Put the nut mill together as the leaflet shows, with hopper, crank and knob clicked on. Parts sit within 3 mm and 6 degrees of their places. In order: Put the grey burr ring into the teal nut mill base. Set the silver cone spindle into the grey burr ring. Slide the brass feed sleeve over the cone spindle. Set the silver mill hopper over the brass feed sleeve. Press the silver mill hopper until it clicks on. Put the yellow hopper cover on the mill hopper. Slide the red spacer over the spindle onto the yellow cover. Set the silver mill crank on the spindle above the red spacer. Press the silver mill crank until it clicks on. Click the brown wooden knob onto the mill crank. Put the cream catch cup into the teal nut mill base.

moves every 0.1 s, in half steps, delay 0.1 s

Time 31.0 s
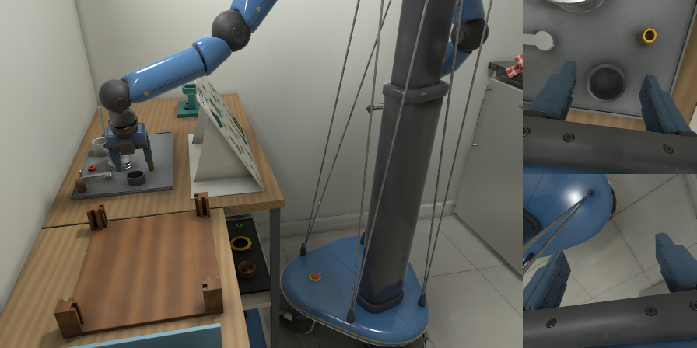C529 R621677607495600508520493598094e650560553 L411633494495595530598500518070e480549512

hold
R500500500
hold
L500502500
R500500500 L500512500
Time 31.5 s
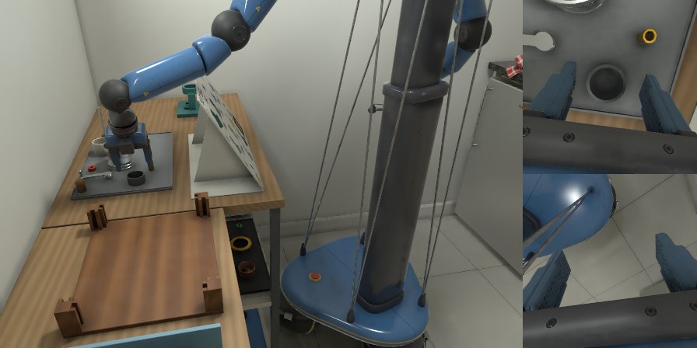C529 R621677607495599509520492598094e651560553 L411634494495595530598500518070e480549512

L500524500
L497526500
L497522500
hold
L500502500
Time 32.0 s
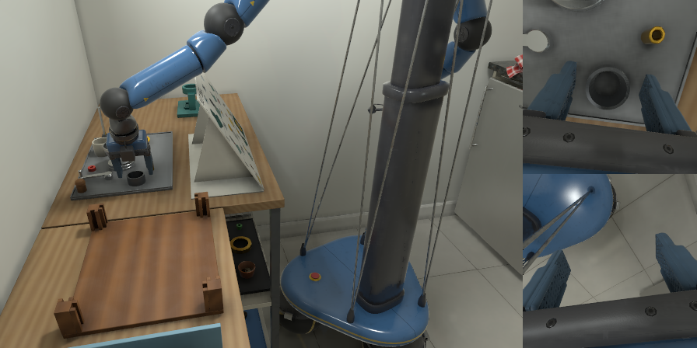C529 R621677607495599509520492598094e651560554 L411639494495595530598499518070e475544510

hold
L500500500501500501460
L500500500501500501460
L500498500500500500460
L500500500
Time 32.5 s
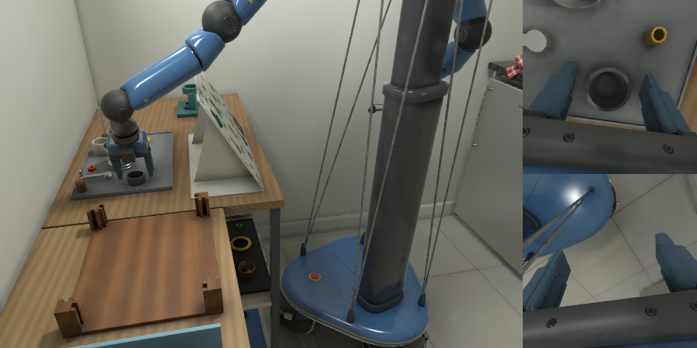C529 R621677607495599509520492598094e651560554 L411639494494595531598500518070e475544510

L500500500
L500498500500500500460
L501500501500500500460
L500500500500500500490
L500500500500500500490
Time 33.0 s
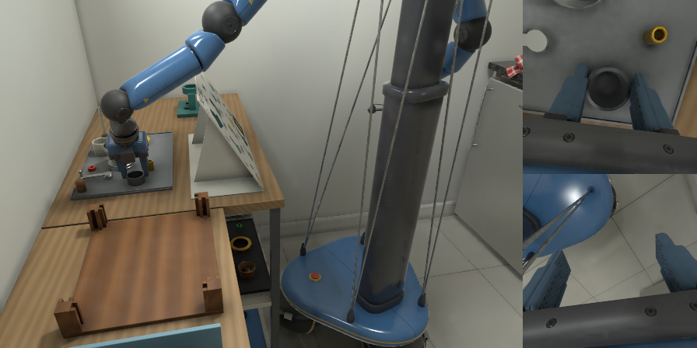C529 R621677607495599509520492598094e651560554 L411639494494595531598500518047e475543509

L500500500500500500490
hold
hold
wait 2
L500476500
L500452503
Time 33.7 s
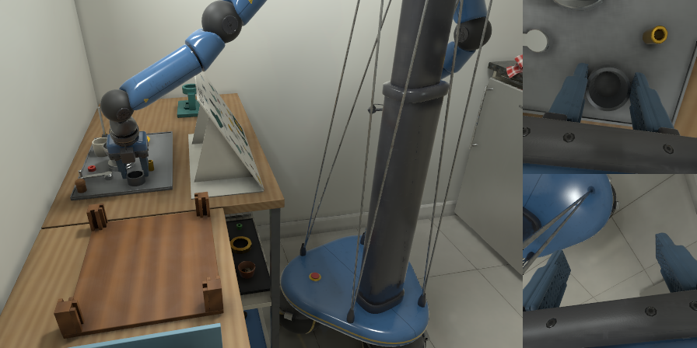C529 R621677607495599509520492598094e651560554 L411639494494595531598500518047e477546511

L499432514501500499500
L497420530500500497500
L496422552500498497500
L494430573
L496442588501496499500
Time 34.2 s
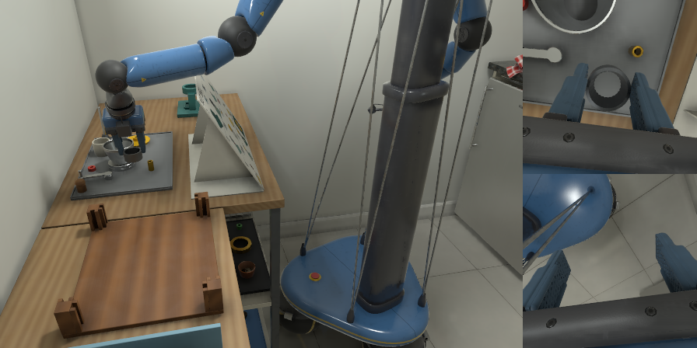C529 R621677607495599509520492598094e651560554 L410620503495595530598499519047e485556520

L503452595501496499500
L511466601501496499500
L513474602501494499500
L517482604500494500500
L517488604500494500500
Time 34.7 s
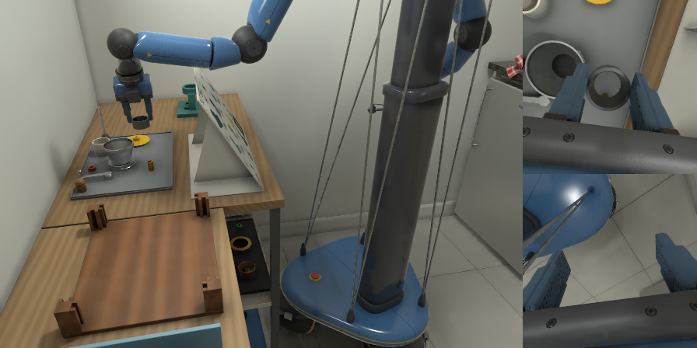C529 R621677607495599509520492598094e651560554 L412609530495595530597498524047e493563532

L518492606500494500500
L515494605501494501500
L515498605501494501500
L514498604
L514498604500496500500
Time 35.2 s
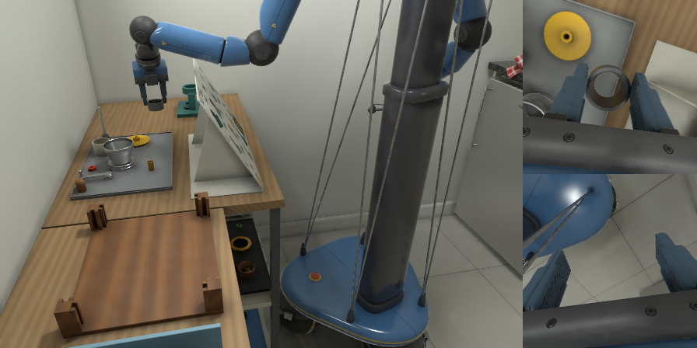C529 R621677607495599509520492598094e651560554 L417608559492595529596499529047e500566542

L514500604500494500500
L515500605501494501500
L515500605503494500500
L517500604503494500500
L514500604501494501500
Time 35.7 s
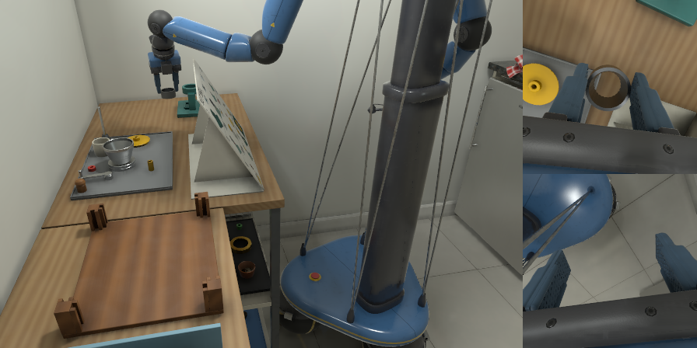C529 R621677607495599509520492598094e651560554 L421608588491595529594499534047e502566551

L515500605500494500500
L517500604500494500500
L517500604501494501500
L517500604501494501500
L517502598
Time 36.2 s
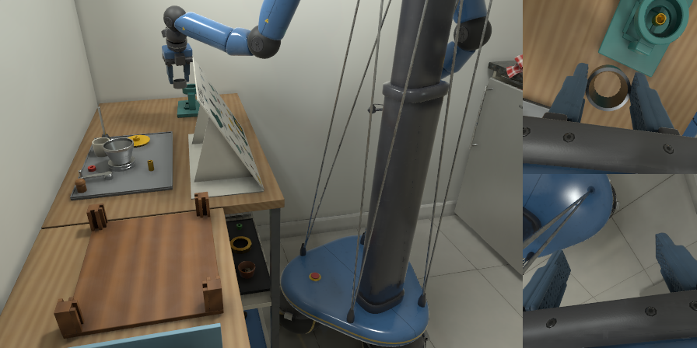C529 R621677607495599509520492598094e651560554 L425609617488595529592500540047e500564562

L515502593501496501500
L512502576501494501500
L509502554
L504500528
L501498507500500500500
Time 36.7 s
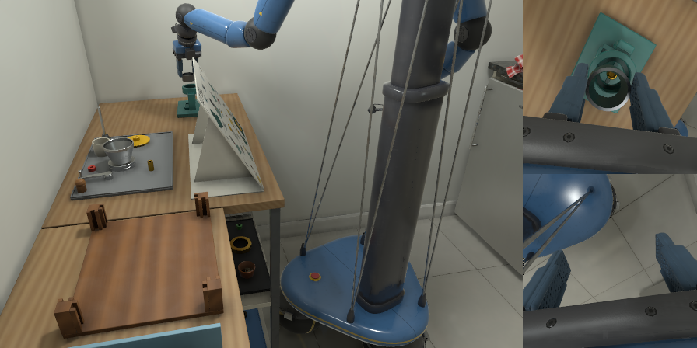C529 R621677607495599509520492598094e651560554 L428610638486595528590500543047e498560571

hold
hold
hold
hold
L503508500
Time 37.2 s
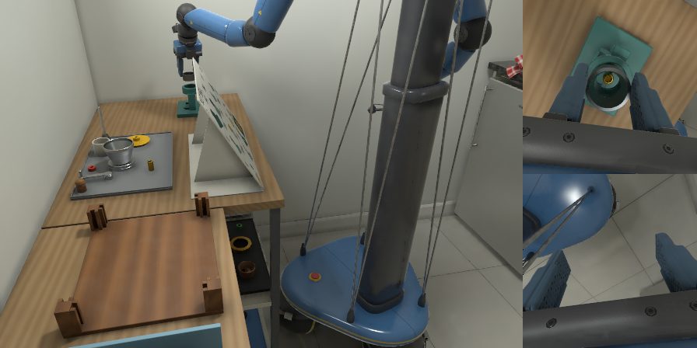C529 R621677607495599509520492598094e651560554 L428610638487595528590500543047e498560571

L506516500
L506520500
L503520500
L500520500
L500520500
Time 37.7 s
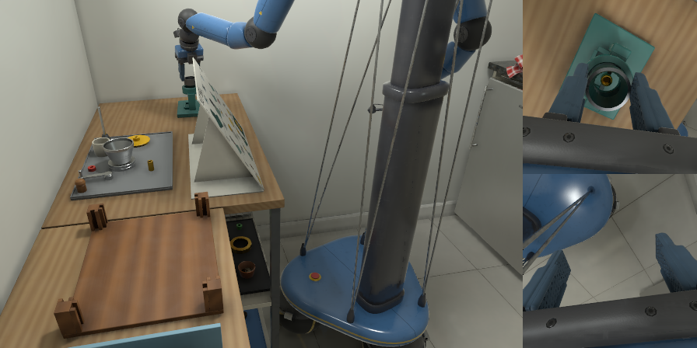C529 R621677607495599509520492598094e651560554 L429615638487595528590500543047e499560570

L500522500
L500522500
L500512500
hold
L501498499
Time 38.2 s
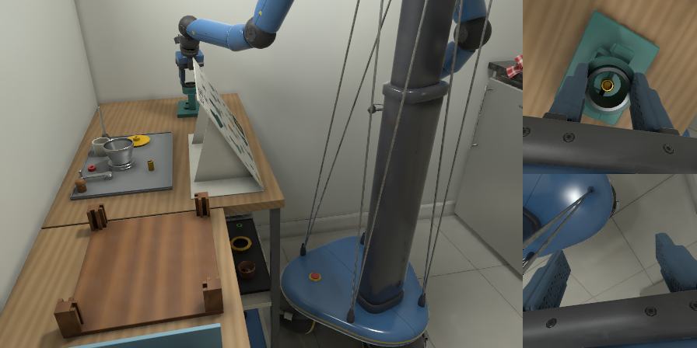C529 R621677607495599509520492598094e651560554 L429620638487595528590500543047e498560571

hold
L500500500500500500512
hold
L500498500
hold
L501496499
L501478499
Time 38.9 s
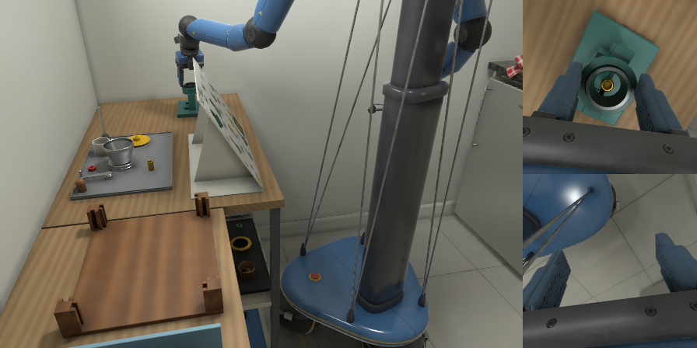C529 R621677607495599509520492598094e651560554 L429620638487595528590500543059e498560570

L499458499
L493456493500496500500
L487466482501490501470
L473478462501486501500
L457490442503484500500
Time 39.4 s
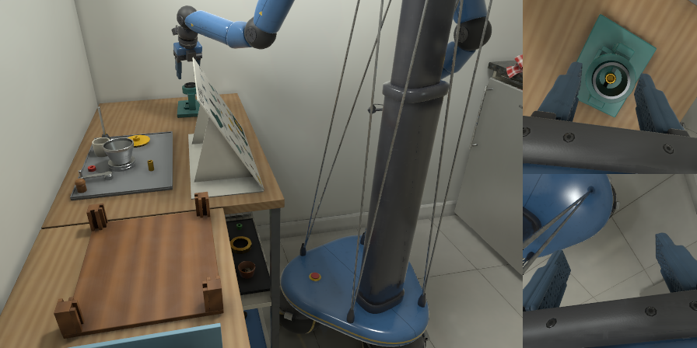C529 R621677607495599509520492598094e651560554 L427610635484595528588500547059e498561569

L445500426503484500500
L437504417501484501500
L434502414503482503500
L434498414503482503500
L436496412503480503500
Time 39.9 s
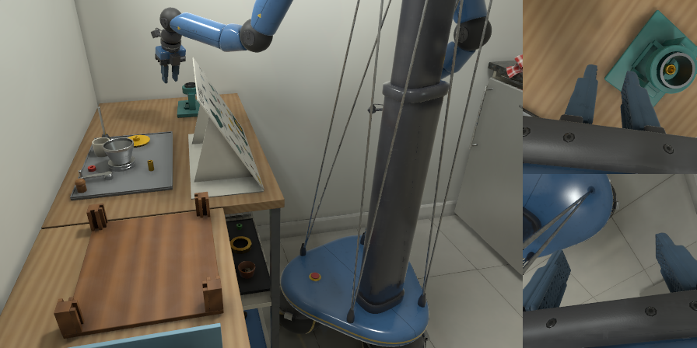C529 R620677607495599509520492598094e651560554 L411610614479594528579500561029e494561561

L437494414503480503500
L437494414501480501500
L436490412500480503500
L434488411501482504500
L436488412501482504500
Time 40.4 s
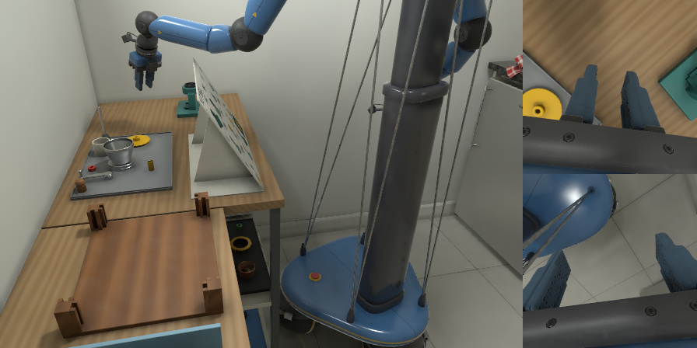C529 R621677607495599509520492598094e651560554 L393608590472593525567500575029e486558553

L437486414501480504500
L437486414503480503500
L438492415503480503500
L441498421501480504500
L453506437500484503500
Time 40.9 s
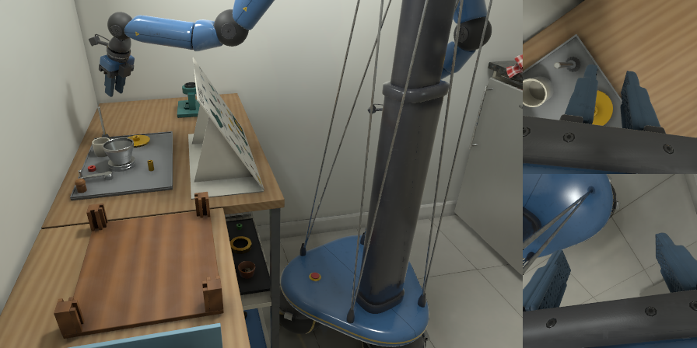C529 R621677607495599509520492598094e651560554 L375606566465591522552500586029e475551546

L466510458500488503500
L483506478
L496502493
L501498501500500500500
hold
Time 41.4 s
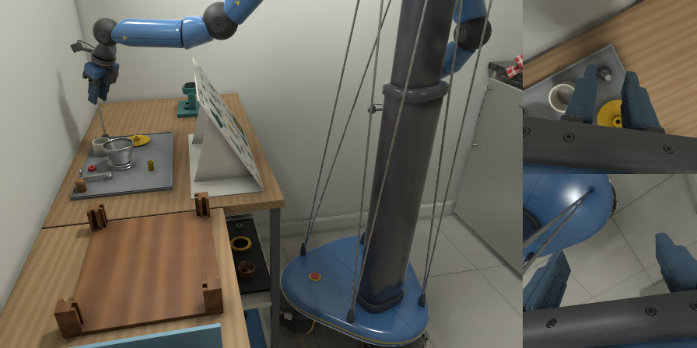C529 R621677607495599509520492598094e651560554 L369607558462590519546500589029e471548544

L500502500
L496516501
L494528503
L497538503
L499540501
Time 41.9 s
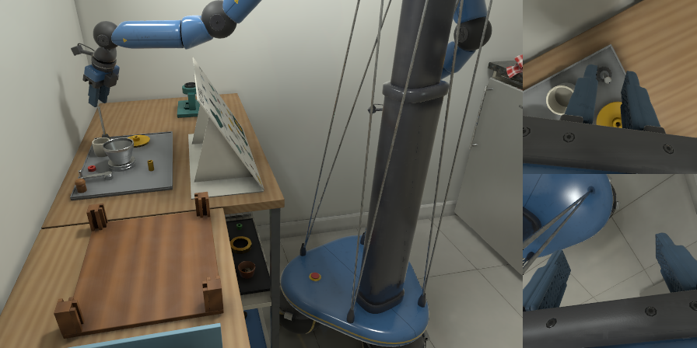C529 R621677607495599509520492598094e651560554 L369612558462590519546500589029e470546544

L500532500
L501524499
L501514499
hold
hold
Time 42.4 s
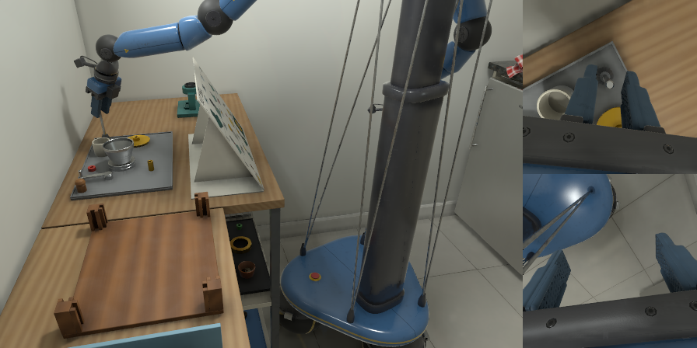C529 R621677607495599509520492598094e651560554 L369619558462590519546500589029e468544544

L500498500500500500471
hold
hold
hold
hold
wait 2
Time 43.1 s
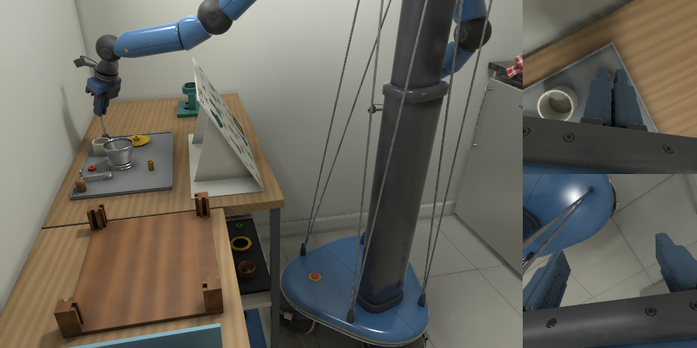C529 R621677607495599509520492598094e651560554 L368619558462590519546500589007e468545544

hold
L500478500
L503458503500502500500
L511454512500506500500
L520462525500512500500
L535470547500516500500
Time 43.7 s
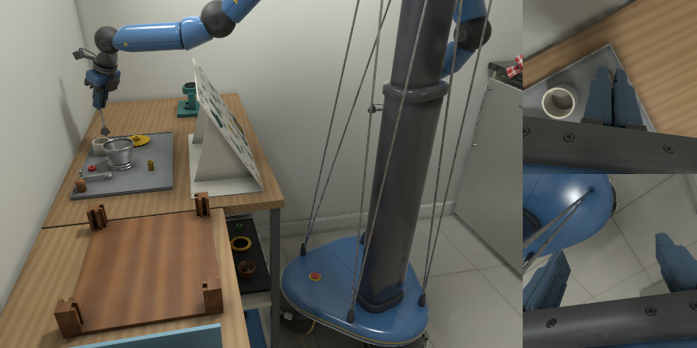C529 R620677607495599509520492598094e651560554 L370611560463591521548500587007e472548545

L548478564500516500500
L559482576500518500500
L565482582500518500500
L566480583500518500500
L565478582501518499500
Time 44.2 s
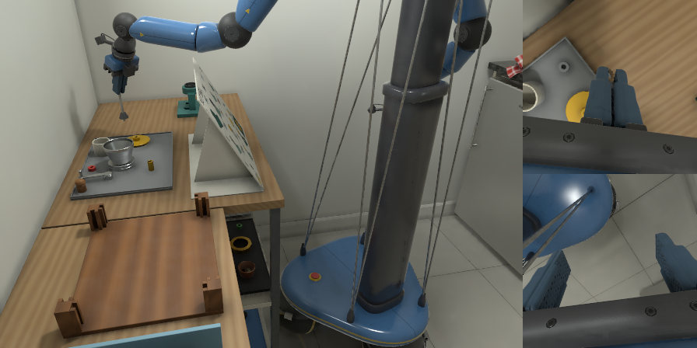C529 R621677607495599509520492598094e651560554 L385605579466591526562501578007e484557551

L563478583501520499500
L563478583500520500500
L565476582500518500500
L565472582501518499500
L565472582501520499500
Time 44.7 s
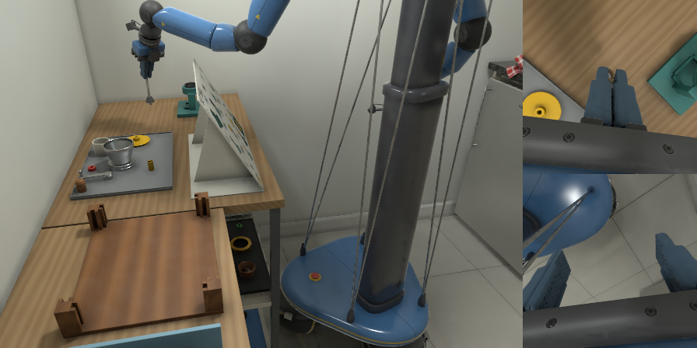C529 R621677607495599509520492598094e651560554 L402599602472591531575500566007e493562557

L562470582500520500500
L563472580500518500500
L565476582500518500500
L562480579501520499500
L559486573501518499500
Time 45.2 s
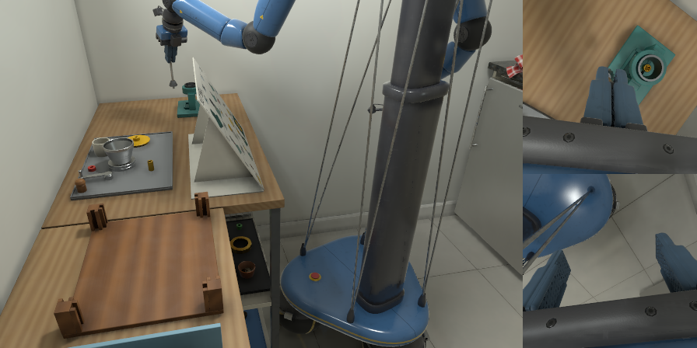C529 R621677607495599509520492598094e651560554 L422591627479591536587500550007e498562564

L548494561501514501500
L535500544500510500500
L519500521501506499500
L505498506
hold
